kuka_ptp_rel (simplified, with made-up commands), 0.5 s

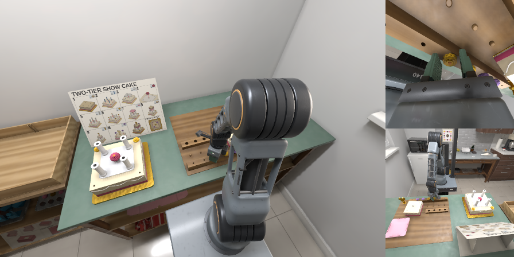R joints 17 11 140 0 30 -62, 337 -82 57, -1 1 -100, 70 -71 -1, 40. Torso joints 457. Base. Camera 14 141 683, 63 -21 -75, -32 -95 0

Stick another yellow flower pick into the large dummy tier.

GRIP(20.7)
